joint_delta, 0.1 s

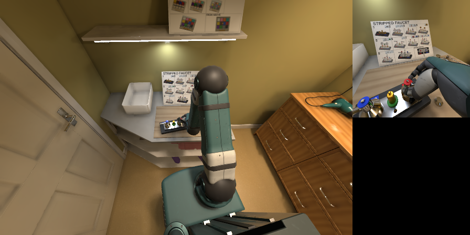R joints 3 38 139 -51 57, 543 8 107, 48 48 -74, 70 -71 0, 13, tips 14 27 124, 15 67 126, 7 44 66. Torso joints 655. Base. Head -12 52. Camera 14 157 821, 61 -13 -78, -21 -98 0

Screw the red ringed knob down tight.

R497468482596414501t501499501i500500499m499500506 B500500500
